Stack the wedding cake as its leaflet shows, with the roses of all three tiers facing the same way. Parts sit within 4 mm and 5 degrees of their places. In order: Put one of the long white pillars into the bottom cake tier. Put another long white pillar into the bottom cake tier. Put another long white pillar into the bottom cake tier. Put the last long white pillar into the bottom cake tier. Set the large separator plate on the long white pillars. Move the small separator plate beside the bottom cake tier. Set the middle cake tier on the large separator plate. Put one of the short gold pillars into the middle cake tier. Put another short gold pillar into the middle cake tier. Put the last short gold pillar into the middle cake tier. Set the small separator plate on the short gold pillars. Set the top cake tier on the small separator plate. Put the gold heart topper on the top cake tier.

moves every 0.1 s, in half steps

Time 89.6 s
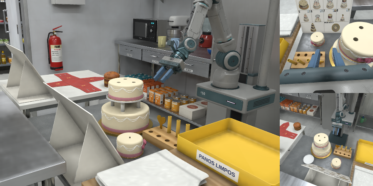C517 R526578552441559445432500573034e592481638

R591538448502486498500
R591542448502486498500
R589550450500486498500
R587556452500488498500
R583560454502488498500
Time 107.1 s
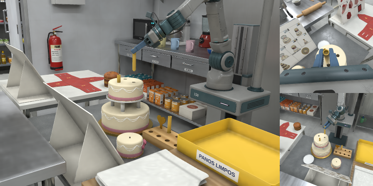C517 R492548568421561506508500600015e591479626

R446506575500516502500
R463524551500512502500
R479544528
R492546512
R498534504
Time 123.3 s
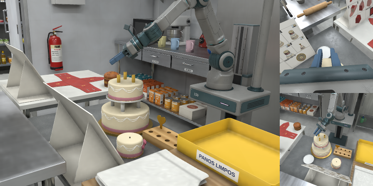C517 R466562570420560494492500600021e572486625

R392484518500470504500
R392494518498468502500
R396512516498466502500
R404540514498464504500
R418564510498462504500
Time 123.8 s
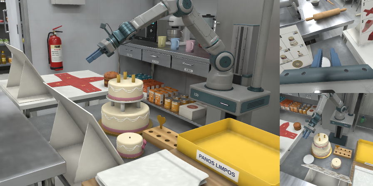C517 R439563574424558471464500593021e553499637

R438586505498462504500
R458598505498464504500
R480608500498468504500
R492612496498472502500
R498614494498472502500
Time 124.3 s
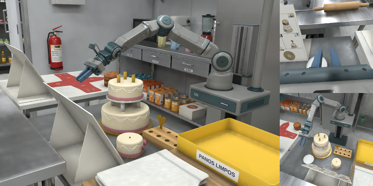C517 R430588574435556449438500578021e533527656

R498614496498472502500
R500614498498474500500
R502612496498474500500
R502606496498474502500
R500594498498478502500
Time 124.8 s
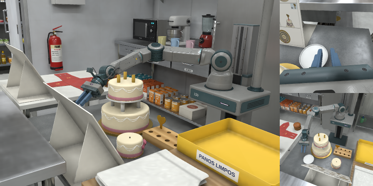C517 R429617573449555434421500561021e525567667

R500568498498484502500
R502542498500490502500
R502518500500494500500
R500504500500498500500
hold
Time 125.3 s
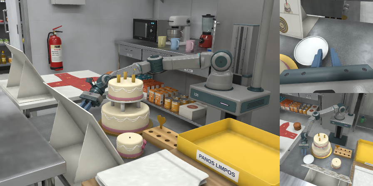C517 R429627573455554429416500554021e526581666

hold
R494502490
R486508478
R475514465
R469518459
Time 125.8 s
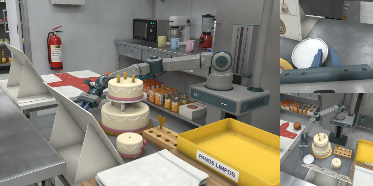C517 R426628569455554429416500554021e525583659

R477524470
R490524486
R498514498
R500504500
hold
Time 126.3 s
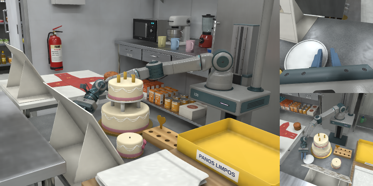C517 R423633565455554429416500554021e525587651

R500500502502500500478
hold
hold
hold
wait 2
R500488500
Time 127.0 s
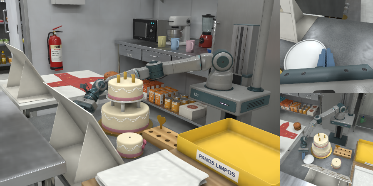C517 R423633565455554429416500554001e525586651

R500474500
R498456500498502500500
R498444502498506500500
R498424502500512500500
R498408502500516500500
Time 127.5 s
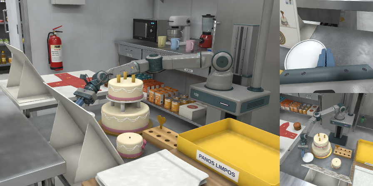C517 R423618566450554432419500559001e524577654

R498396502498520500500
R498394502498520500500e504386506
R498390504500520498500e510382494
R498390504500520498500e516388486
R498392502498520500500
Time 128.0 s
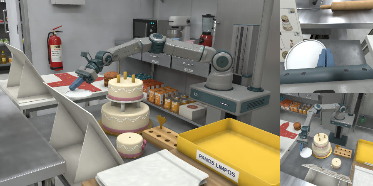C517 R422591567439554442432501573001e525548655

R498392502498520500500
R504394506500522498500
R516400508500524498500
R540418511498524500500
R562438517498524500500
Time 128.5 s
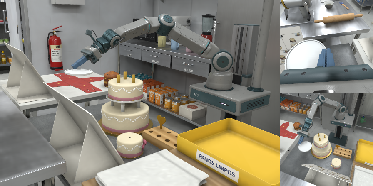C517 R427567569428553455448502585001e535522650

R579466522500522500500
R584486522500520498500
R585498524498518498500
R585500524498518498500
R587504524498518498500
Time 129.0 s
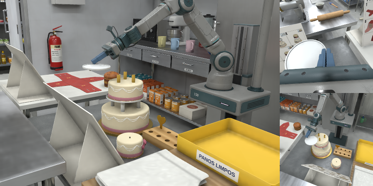C517 R449563575422553468463502593001e558494640

R587504524498518498500
R586504522498518498500
R586502518500518498500
R584502520500518498500
R584502520498518498500
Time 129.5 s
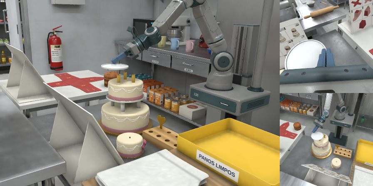C517 R472563582418553480478503598001e573484642

R578506518498516498500
R566508515500514498500
R542516507500510500500
R520520502
R504516500
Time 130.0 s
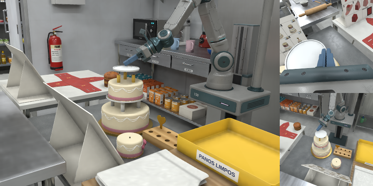C517 R484566584416553487487504599001e581480641

R500506500
hold
hold
R500506498502504498500
R500510496504506496500
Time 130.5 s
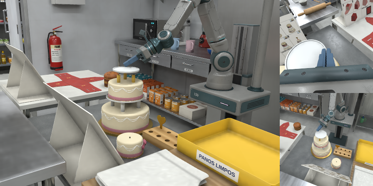C517 R484568584417554489489503599001e580480641

R500516496502506498500
R500516498
R502514500500502500500
R502512500
R500508500
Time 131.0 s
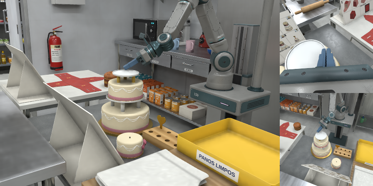C517 R484571584417555491491502600001e577482639

hold
hold
hold
R500502500500500500519
hold
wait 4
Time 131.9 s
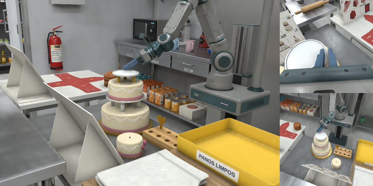C517 R484571584416554491491502600020e577482639

hold
hold
R502494500
R506484500
R514470494
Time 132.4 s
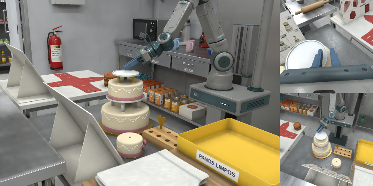C517 R484570584417554491491502600020e578481639

R522462482
R529466459500502498500
R537482433500504498500e498504480
R540496413502504498540
R542502405502506498540
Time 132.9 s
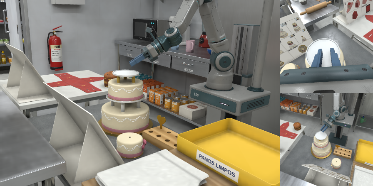C517 R492564571417555493493502600035e581481635

R544502403500506498540
R546502403500506498540
R542506403500504498535
R538514403500504498500
R532526403502506498500
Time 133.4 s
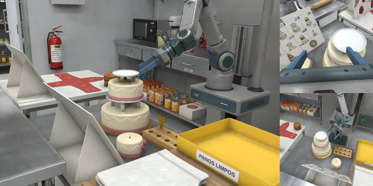C517 R504565546418557498498501600110e573488621

R524538405502506498500e454558421
R514552410500506498500
R502564418500506498500
R494574428500506498500
R487584436500504498500
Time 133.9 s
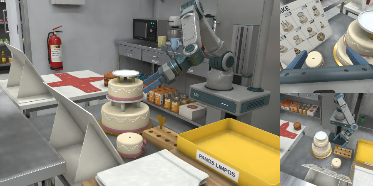C517 R507580523419559504504500600110e563505599

R479588446500504500500
R473590451500504500500
R471592455500504498500
R471592457500504498500
R473588459498504498500
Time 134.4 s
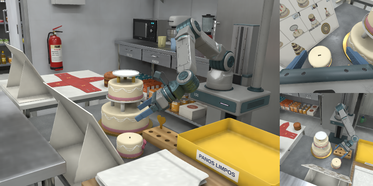C517 R500604510421560508509499600110e558527583

R475580461
R479564468500502500500
R486544478
R492522488
R496508496498500500500
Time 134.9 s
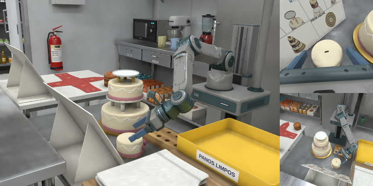C517 R496619503421561510512499599110e558543574

R498500500
hold
hold
R490504502
R480510504
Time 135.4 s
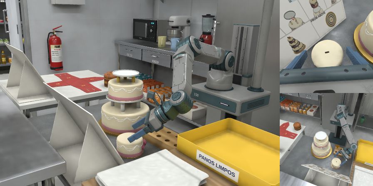C517 R494619503421561509512500599110e558544574

R476522507
R480534504
R490544502
R498548500
R500542500
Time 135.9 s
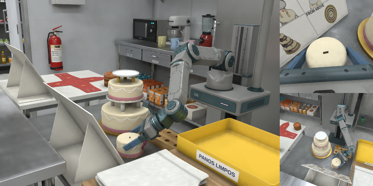C517 R491629504421561509512500599110e556551574

R500530500
R500516500
hold
hold
R500500502500500500460
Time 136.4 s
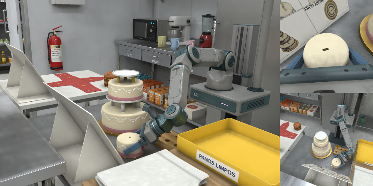C517 R491632504421561509512500599107e556554573

R500500502500500500460
R500500500500500500490
R500500500500500500490
R500500500500500500490
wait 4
R500486500
R500472500
R498448500500498502500
